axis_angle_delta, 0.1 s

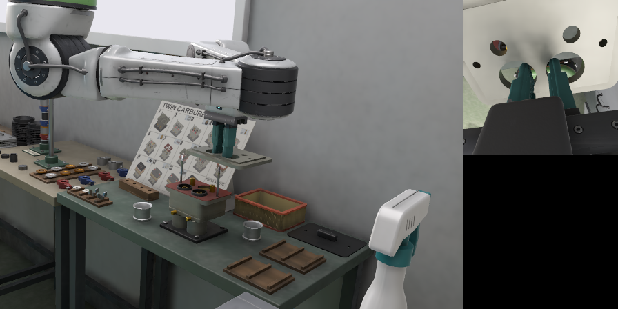R 735 -54 1036, 0 0 -100, 1 -100 0, 21. Base. Camera -104 -782 1306, 75 62 -24, 65 -75 8

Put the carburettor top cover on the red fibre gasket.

position: -0.5 5.2 0.0; rotation: 0.69 -0.67 0.28 0.3; gripper: 0.9
base: 0.0 0.0 0.0
